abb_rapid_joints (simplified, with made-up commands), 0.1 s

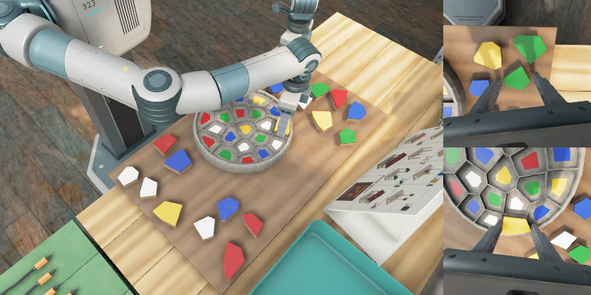R joints 88 -12 -89 59 -92 90 -133, 625 195 66, 0 0 -100, -41 91 0, 67. L joints 84 72 -88 122 86 -87 59, 476 406 41, 0 0 -100, -17 99 0, 76. Torso joints 673. Base. Camera 917 -364 879, -38 38 -84, 71 70 0
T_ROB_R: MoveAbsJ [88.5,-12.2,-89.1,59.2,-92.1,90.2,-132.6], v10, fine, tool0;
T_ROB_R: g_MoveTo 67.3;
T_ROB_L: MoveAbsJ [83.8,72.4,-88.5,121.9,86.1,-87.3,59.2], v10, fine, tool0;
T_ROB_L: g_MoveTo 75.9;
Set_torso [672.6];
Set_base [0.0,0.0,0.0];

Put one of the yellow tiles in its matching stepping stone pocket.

T_ROB_R: MoveAbsJ [88.3,-12.3,-89.2,59.1,-92.2,90.1,-132.6], v20, fine, tool0;
T_ROB_R: g_MoveTo 77.3;
T_ROB_L: MoveAbsJ [83.5,72.4,-88.6,121.9,85.9,-87.0,59.2], v30, fine, tool0;
T_ROB_L: g_MoveTo 35.8;
Set_base [0.0,0.2,0.0];
